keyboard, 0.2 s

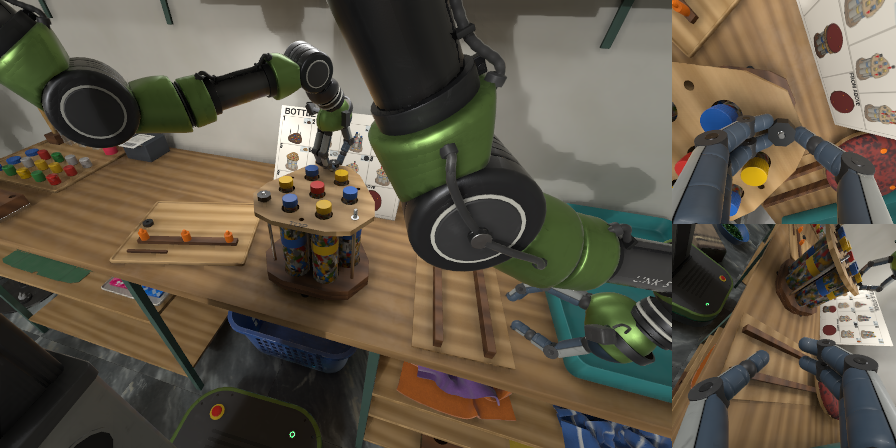R 303 426 290, -62 54 58, -3 -75 66, 32, tips 0 -25 145, 12 24 147, -12 24 147. L -2 366 676, 0 100 -1, 72 1 69, 20, tips 0 18 144, 12 -20 146, -12 -18 146. Base. Camera 604, 0 64 77, 100 0 0

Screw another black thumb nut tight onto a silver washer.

R> x1 L> a1 q19 z4 thumb 0 1 0 index 0 -3 0 middle 0 -3 0
